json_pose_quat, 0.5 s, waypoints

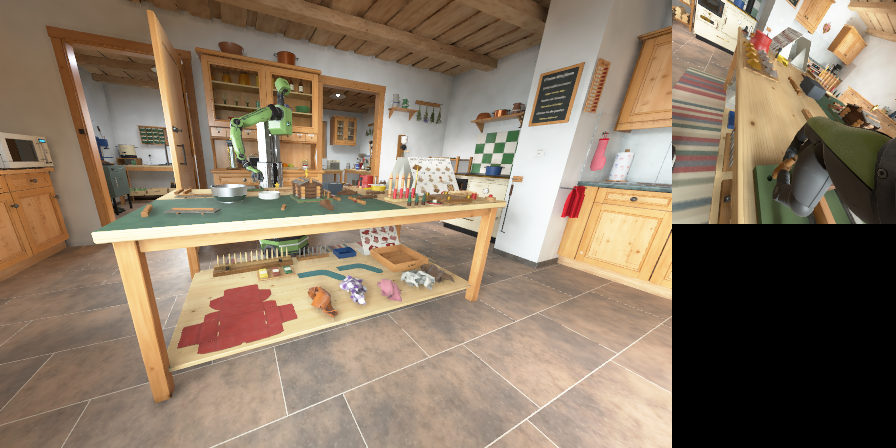R 128 -497 804, 8 4 -100, 98 17 9, 3, tips 18 34 106, 18 57 108, 6 45 63, -10 43 55. Base. Camera 1346 -1952 988, -34 90 -27, 93 36 2
{"arm": {"position": [0.128, -0.497, 0.804], "rotation": [0.019, 0.643, 0.765, 0.040], "gripper": 0.003, "thumb": [0.018, 0.034, 0.106], "index": [0.018, 0.057, 0.108], "middle": [0.006, 0.045, 0.063], "ring": [-0.010, 0.043, 0.055]}, "base": [0.000, 0.000, 0.000]}

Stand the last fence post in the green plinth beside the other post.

{"arm": {"position": [0.128, -0.494, 0.801], "rotation": [0.034, 0.631, 0.774, 0.040], "gripper": 0.000, "thumb": [0.019, 0.041, 0.103], "index": [0.020, 0.050, 0.104]}}
